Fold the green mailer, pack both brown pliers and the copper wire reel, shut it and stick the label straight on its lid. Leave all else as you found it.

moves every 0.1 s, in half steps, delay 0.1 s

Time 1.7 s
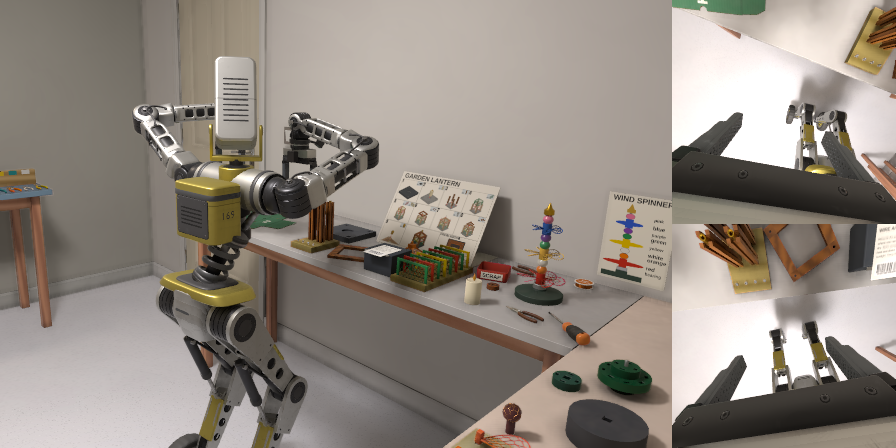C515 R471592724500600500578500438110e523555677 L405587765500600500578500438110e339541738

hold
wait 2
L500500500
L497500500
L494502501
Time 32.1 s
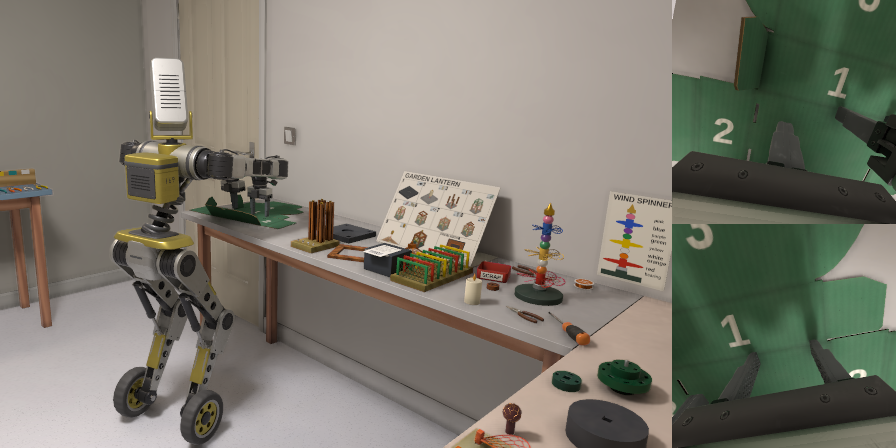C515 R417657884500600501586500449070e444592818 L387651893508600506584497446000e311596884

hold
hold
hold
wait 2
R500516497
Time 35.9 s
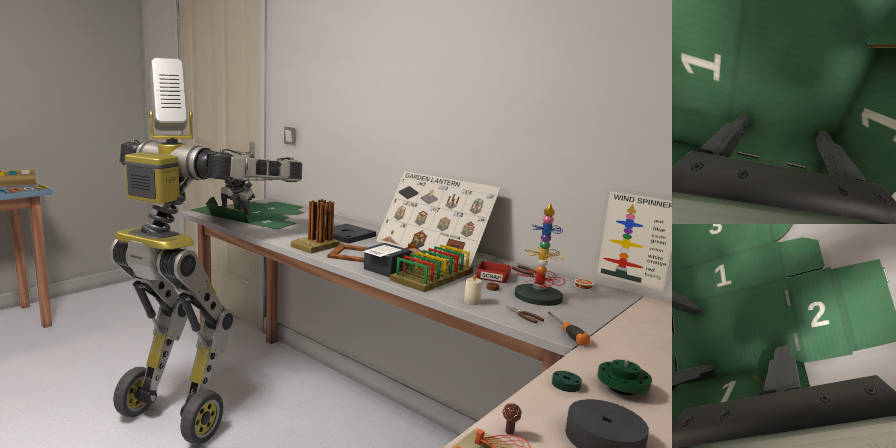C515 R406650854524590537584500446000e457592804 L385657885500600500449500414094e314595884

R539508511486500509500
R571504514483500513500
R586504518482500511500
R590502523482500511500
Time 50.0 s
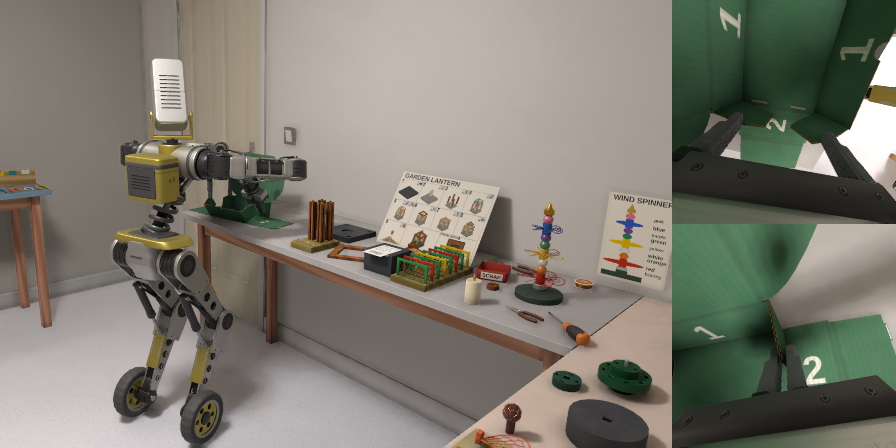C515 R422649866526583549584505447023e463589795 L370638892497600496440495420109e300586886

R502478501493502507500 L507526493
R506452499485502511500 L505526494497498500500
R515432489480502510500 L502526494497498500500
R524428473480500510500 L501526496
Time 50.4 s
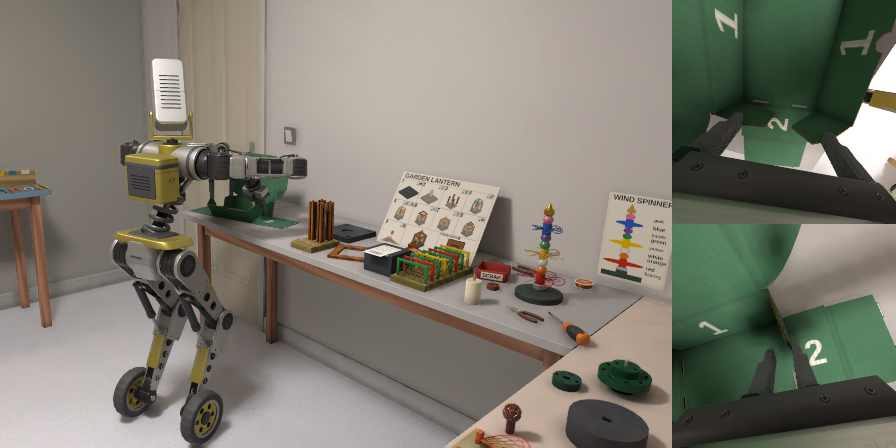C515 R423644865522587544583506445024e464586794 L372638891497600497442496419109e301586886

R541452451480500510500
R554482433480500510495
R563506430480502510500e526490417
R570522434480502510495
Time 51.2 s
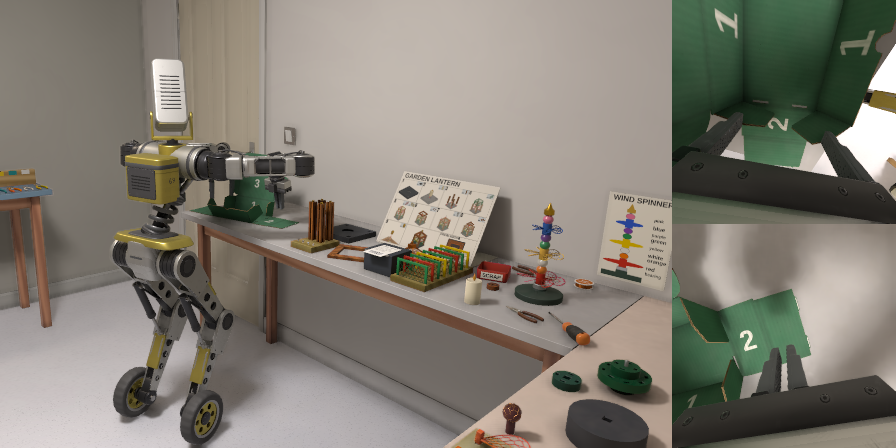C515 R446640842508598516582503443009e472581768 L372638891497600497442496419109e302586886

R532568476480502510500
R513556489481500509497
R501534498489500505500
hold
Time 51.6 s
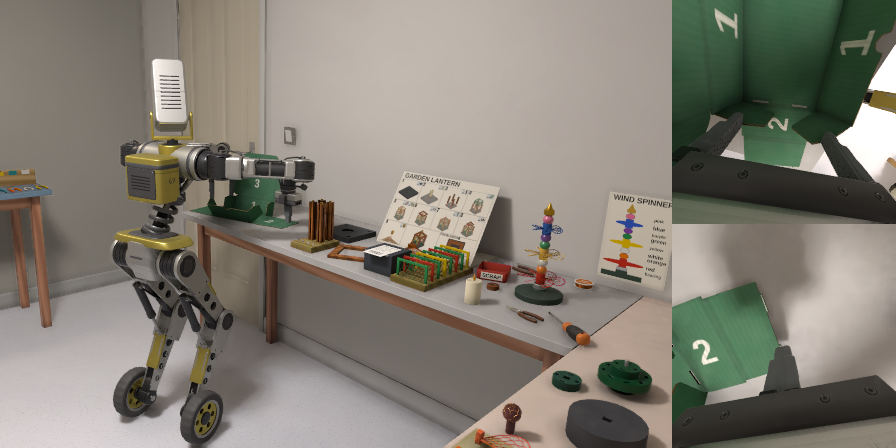C515 R453653836500600502582501442000e472585767 L372638891497600497442496419109e302586886

hold
hold
hold
R502500501
R502498501
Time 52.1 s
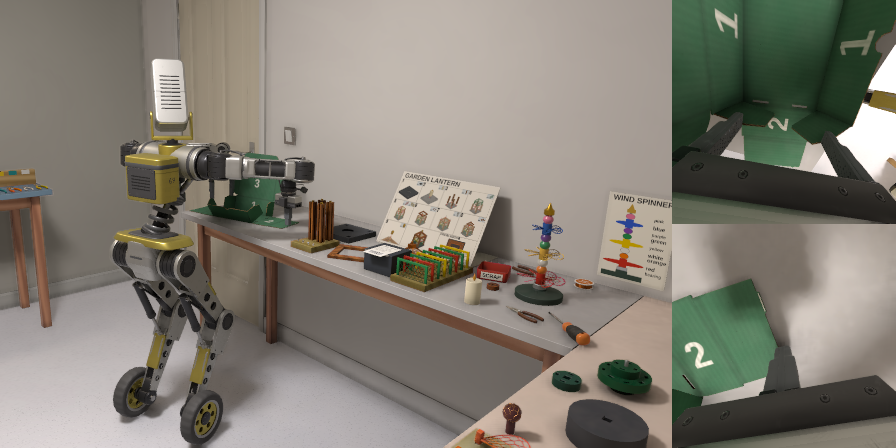C515 R453655836500600501581500442000e472585768 L372638891497600497442496419109e302586886

hold
hold
hold
R513502512497494500500 L506526495497492500500
R524502522497490500500 L510526493497488500500
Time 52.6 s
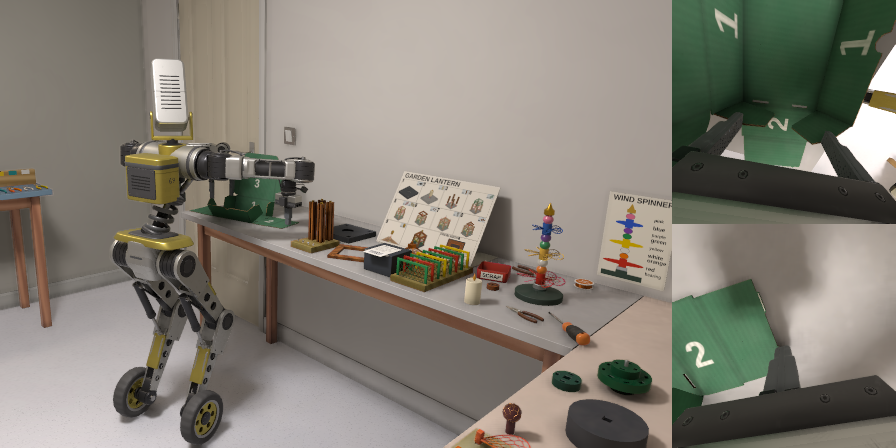C515 R453654836500600501581500442000e472585768 L372638891497600497442496419109e302586886

R528504526500490500500 L512526494497486500500
R527506524500490500500 L510526493496486499500
R514512518500492500500 L507526493496490499500
R503520510 L504526495
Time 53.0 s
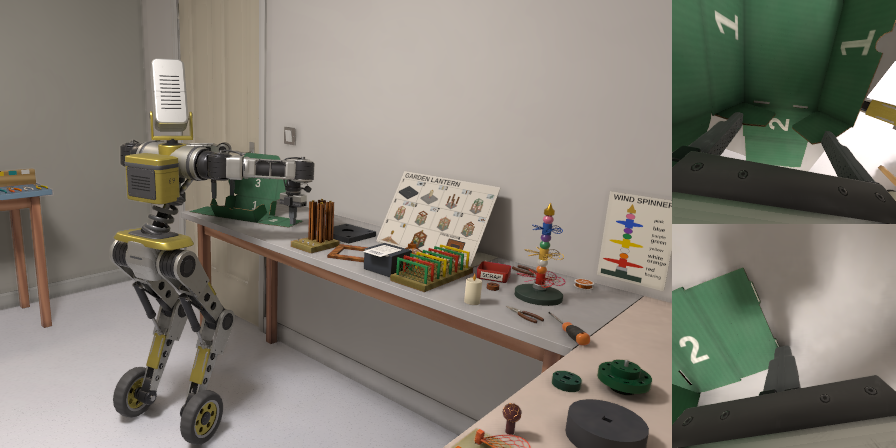C515 R459655840500600500585500448000e471586771 L374638890498600498450497414109e303586886

R499520504
R500516503
R498512503
R494510505
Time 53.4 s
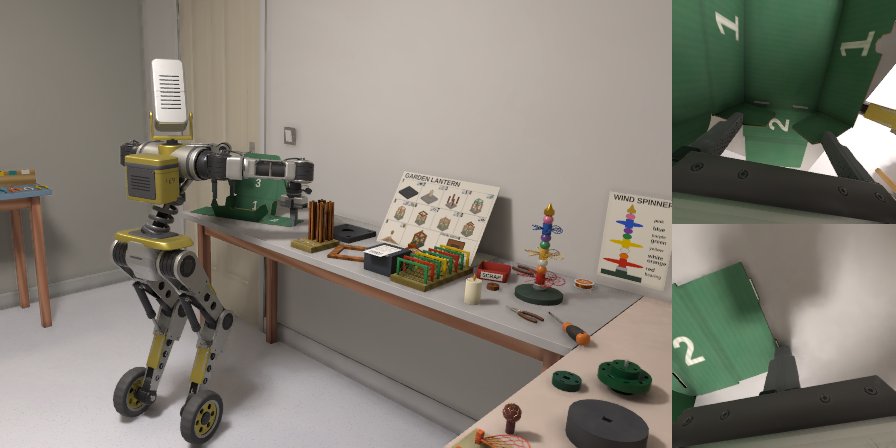C515 R459657841500600500586500449000e471587772 L374638890498600497451497413109e303587886

R490510507
R489508509
R489502509504500508500
R490496507506500512500
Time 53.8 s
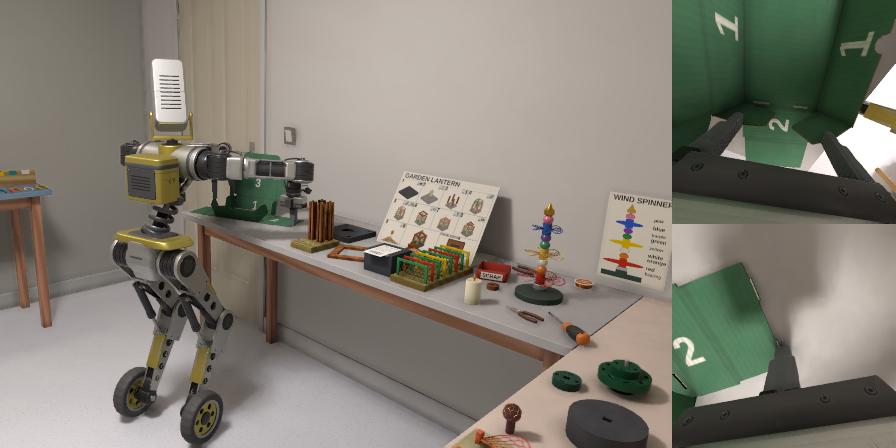C515 R458657842501600500586499449000e471587773 L374638890498600497451497413109e303587886

R496482505509500514500
R496470505509500514500e504486478
R493464507509500514500
R486462509508500513500
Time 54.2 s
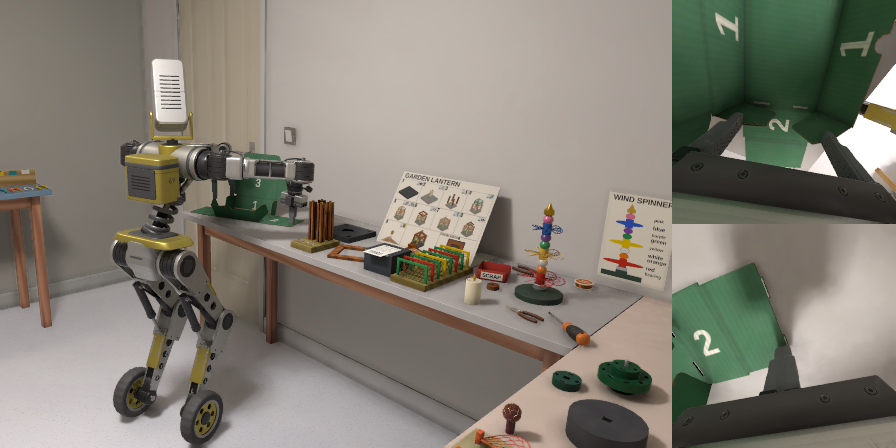C515 R457653843491599506586511450000e472586770 L374638890498600497451497413109e303586886

R481464513
R478466516
R474470518
R477478515499500502500
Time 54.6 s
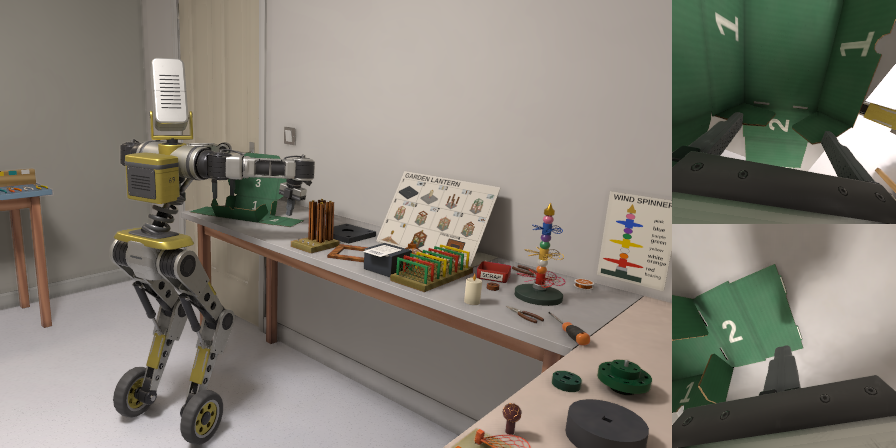C515 R453645845486599509585517450000e472583769 L374638890498600497451497413109e303586886

R514510495
R552544473
R555564468
R534564480
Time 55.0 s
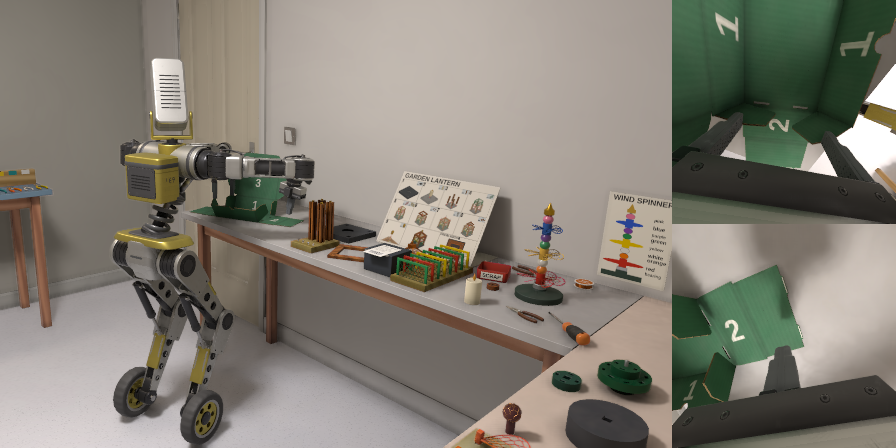C515 R457648843485598509585518450000e472585766 L374638890498600497451497413109e303586886

R516550492
R508534499
R502518501
hold
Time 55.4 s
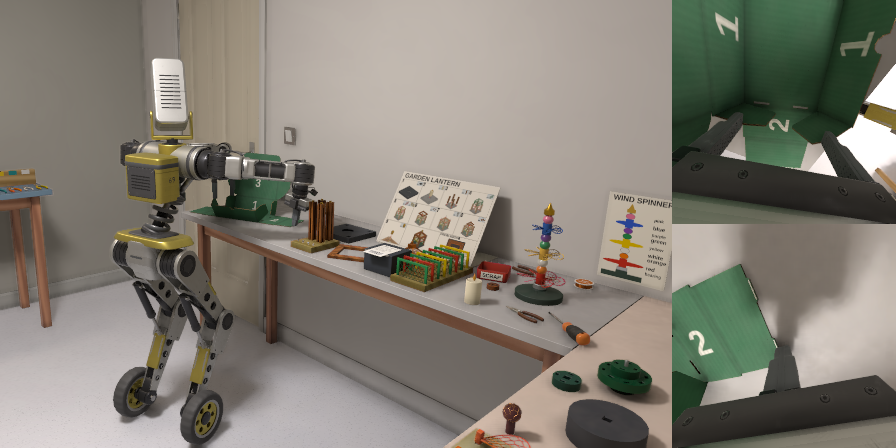C515 R460657841485598509585518450000e472588766 L374638890498600497451497413109e303586886

R499504502
hold
R500502503498498499500
R507490510496488492500
R518476520492478487500
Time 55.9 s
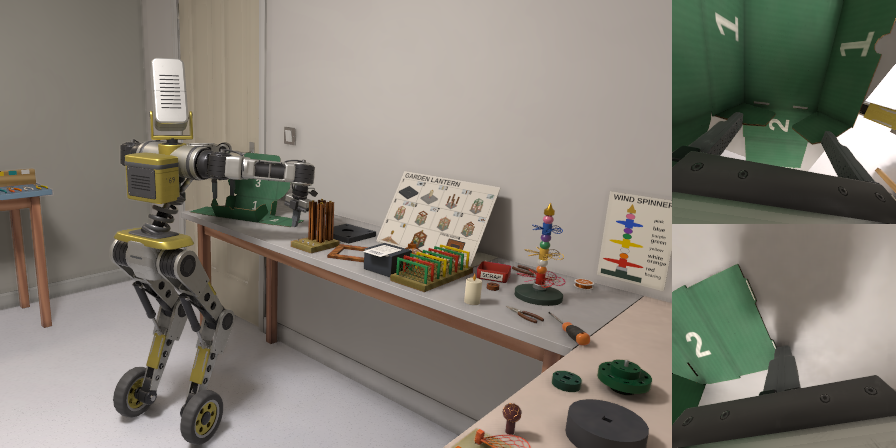C515 R460657841485599509585517450000e472588766 L374638890498600497451497413109e303586886

R529480541490482480500
R532494555489492477500e487490572
R521506542493498485500e489490556
R509512521e494498525
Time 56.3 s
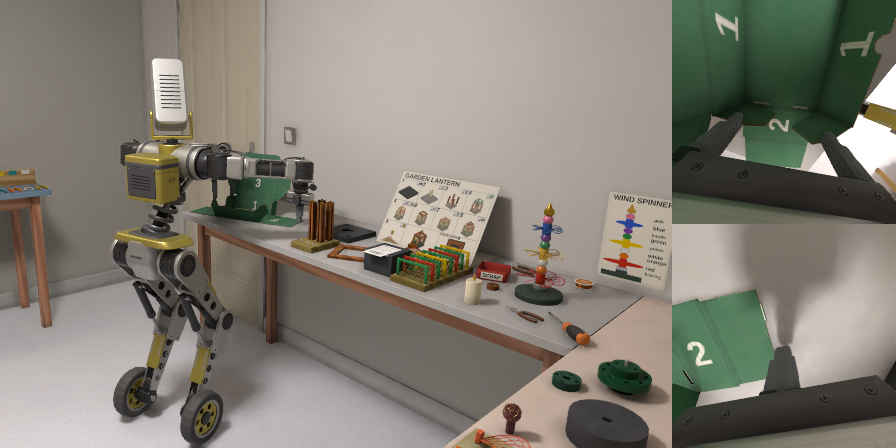C515 R465654848498600501592502460000e470586777 L374638890498600497451497413109e303586886

R503518507
R499518504
R498518503
R499514502
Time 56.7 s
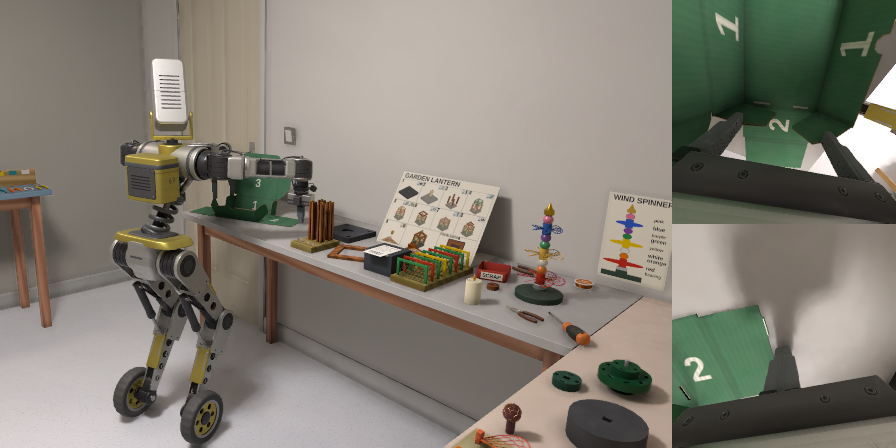C515 R466657851500600500592500460000e469587781 L374638890498600497451497413109e303586886

R498508503
R495504504
R491504506
R490502507
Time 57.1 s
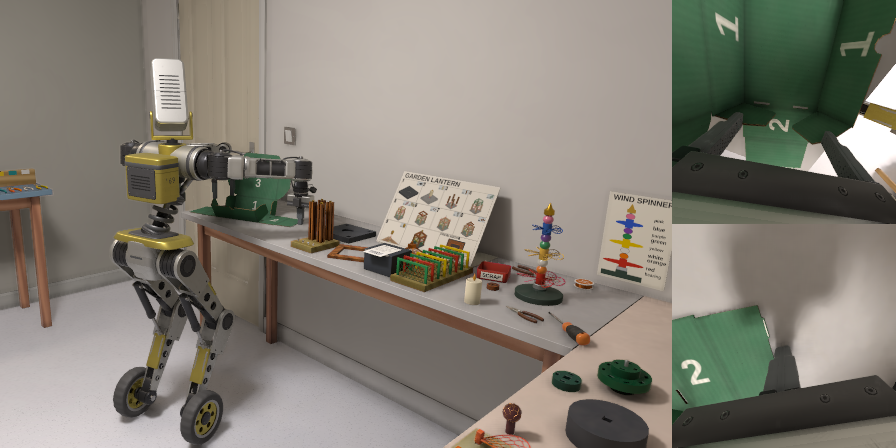C515 R465658851500600500592500460000e469587781 L374638890498600497451497413109e303586886

R492496504503500507500
R498488503505500511500
R495478504507500515500
R494470505507500517500
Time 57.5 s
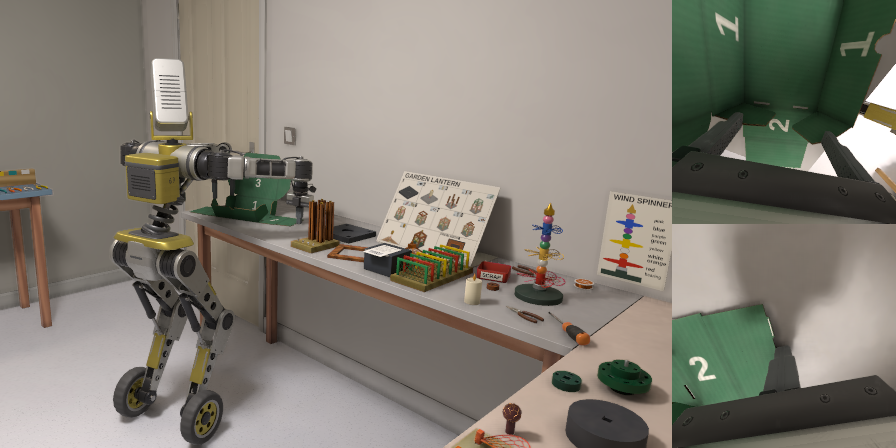C515 R464657852497600502592504460000e469587781 L374638890498600497451497413109e303586886

R488464506507500517500
R483462510505500514500
R475462514
R469464515502500504500
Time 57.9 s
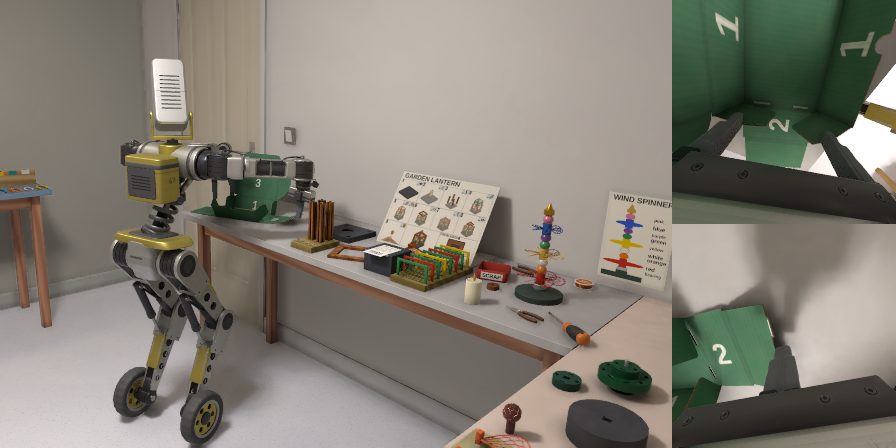C515 R462648852486599506590516460000e470585778 L374638890498600497451497413109e303586886

R464468519
R469480515
R508512499
R549544481
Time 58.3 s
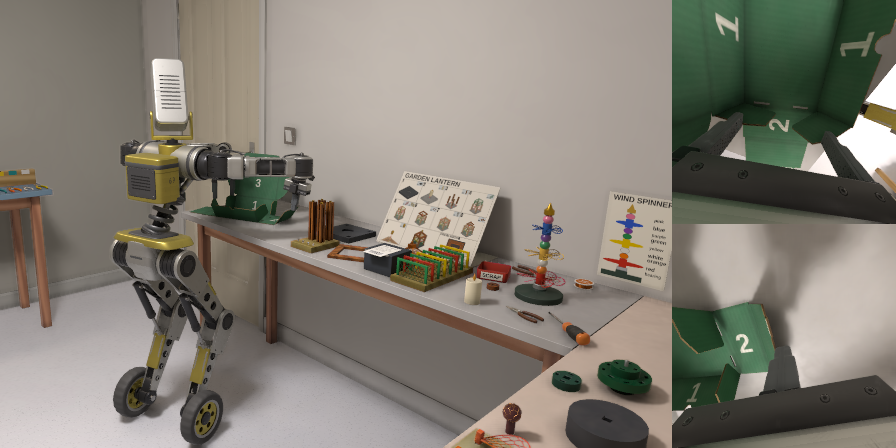C515 R457642855485599507590517460000e470583779 L374638890498600497451497413109e303586886

R556564477
R539564484
R519550494
R507534500
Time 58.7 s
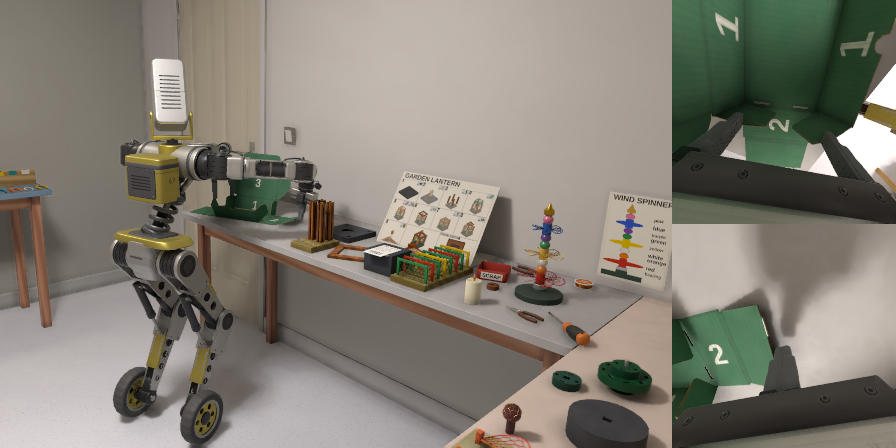C515 R466653851484598507590518460000e470587776 L374638890498600497451497413109e303586886

R502518501
R502508501
hold
hold
R492502504503500507500
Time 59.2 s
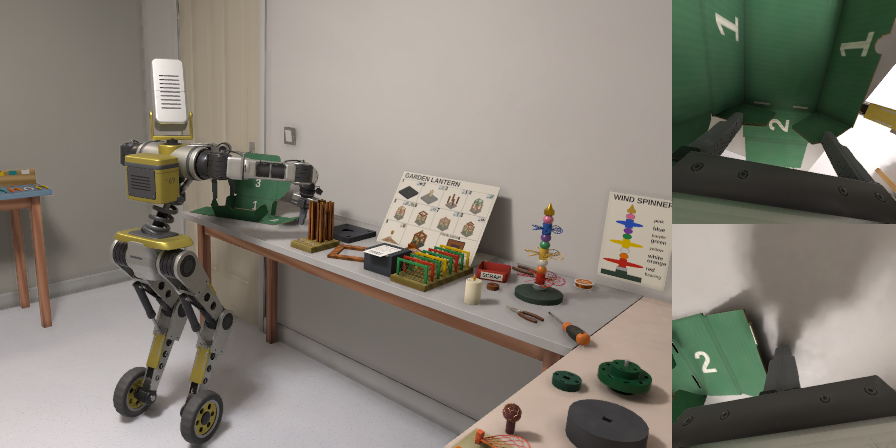C515 R467657851484598507590517460000e470589776 L374638890498600497451497413109e303586886

R481498509507500515500
R480482510509500521500
R483464510511500523500
R478452514516504522500
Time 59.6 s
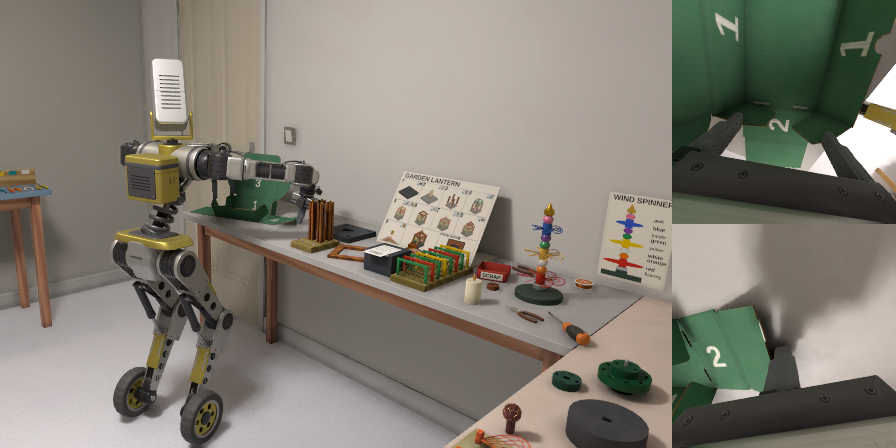C515 R463655852473596512587530462000e471590774 L374638890498600497451497413109e303586886

R465444521521506518500e505488469
R450434528526508512500e506480465 L502530501496502502500
R438426534530512507500 L504534505497506500479
R430432538529514501500 L503538507497508500500
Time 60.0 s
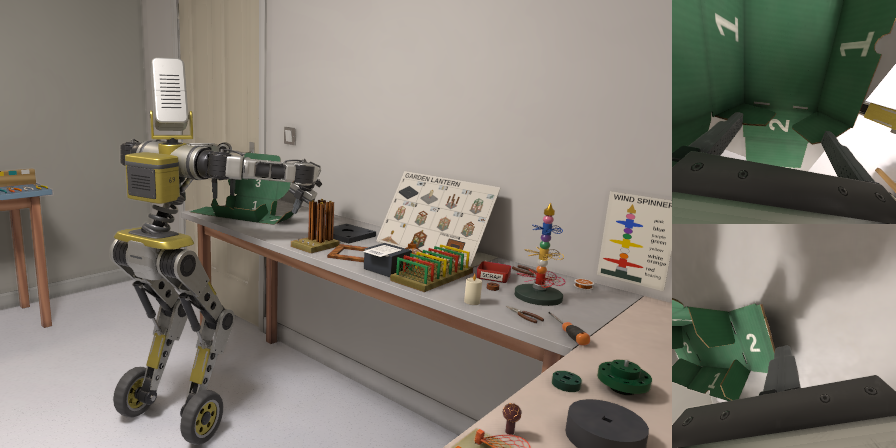C515 R457643855464589527582544464000e472587769 L374638890498600498450497413109e304586886

R427442543527514497537 L503540507497508500470
R429462540524514495500 L503542507502512497500
R435486535519512494540 L503538507507514493473
R438510534511506495540 L500538503505510496500
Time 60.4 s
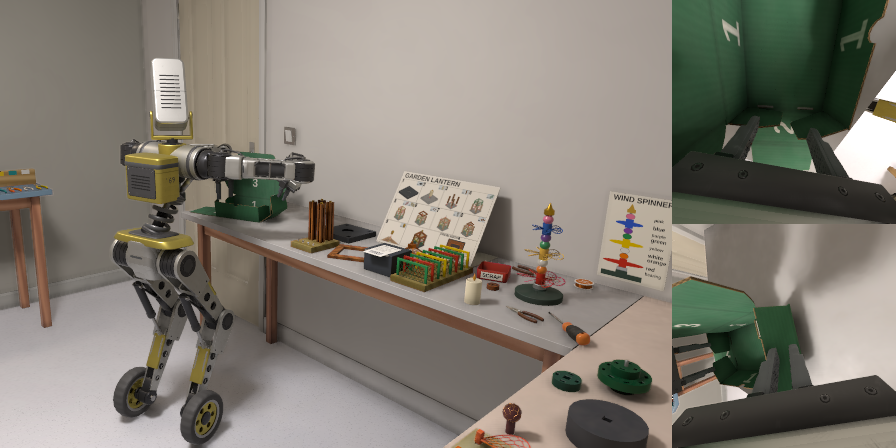C515 R440630864471582550579550465040e472585767 L375640892501600502443502418051e302588886

R442522529504502495532
R464518519
R490510507
hold
